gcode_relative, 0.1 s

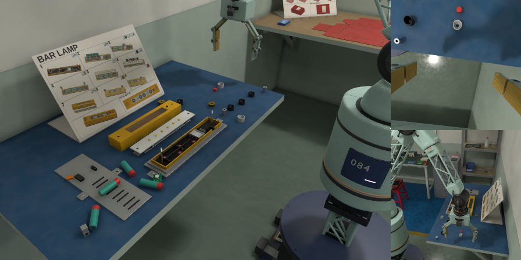R -101 -642 886, 0 0 -100, 0 -100 0, 176. Base. Camera 1061 3 1408, -66 -49 -58, -60 80 0

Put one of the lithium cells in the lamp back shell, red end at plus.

G91 G1 X18.2 Y2.2 Z3.4 A0.0 B0.0 C-0.5 S135.9
